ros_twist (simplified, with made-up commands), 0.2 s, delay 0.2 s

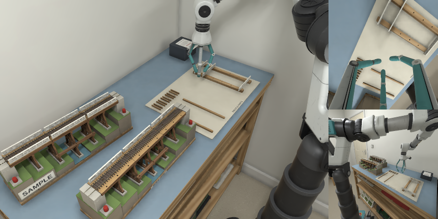R 240 -577 115, -2 2 -100, -74 67 2, 35, tips 0 -13 200, 25 14 199, -25 14 200. Base. Camera 500 480 817, -7 -75 -66, -100 9 0

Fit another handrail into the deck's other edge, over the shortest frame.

twist: {linear: {x: -0.109, y: -0.186, z: -0.061}, angular: {x: -0.05, y: -0.03, z: -0.04}}
gripper: {position: 0.035}
thumb: {thumb_x: 0.000, thumb_y: 0.000, thumb_z: 0.000}
index: {index_x: 0.000, index_y: 0.000, index_z: 0.000}
middle: {middle_x: 0.000, middle_y: 0.000, middle_z: 0.000}
cmd_vel: {linear: {x: 0.000, y: 0.000}, angular: {z: 0.00}}
